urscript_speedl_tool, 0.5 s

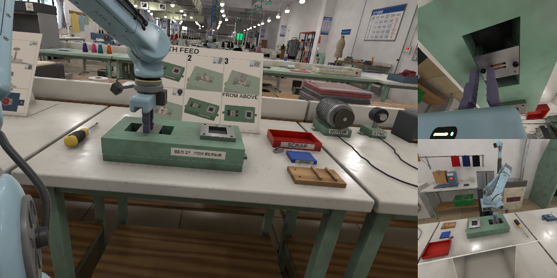R -136 221 631, 1 100 0, 8 0 100, 15. Base. Camera 298, 3 36 93, 100 -8 0

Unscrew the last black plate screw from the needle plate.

speedl(in_tool([-0.013, -0.007, -0.001, 0.00, 0.00, 2.25]), a=5)
rq_move(200)
set_base([0.000, 0.000, 0.000])
